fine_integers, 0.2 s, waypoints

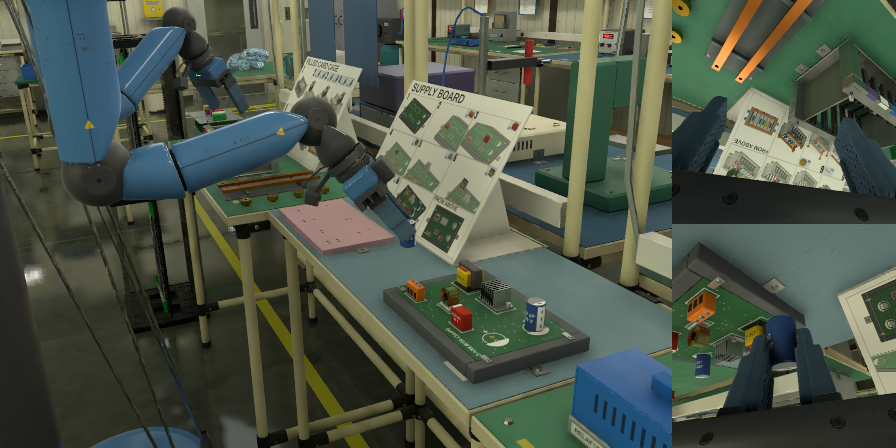R 501 -321 103, 53 -33 -78, 53 85 0, 24. L 430 364 214, 47 19 -86, -40 92 -1, 94. Camera -10 -1148 468, 40 85 -34, 90 -44 -4
50095,-32128,10344,6860,23824,-2370,2354,42974,36376,21388,-5353,25612,1323,9400

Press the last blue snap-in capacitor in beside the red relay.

49962,-37917,10314,10458,22706,-3763,59,42997,36369,21382,-5353,25614,1327,9400
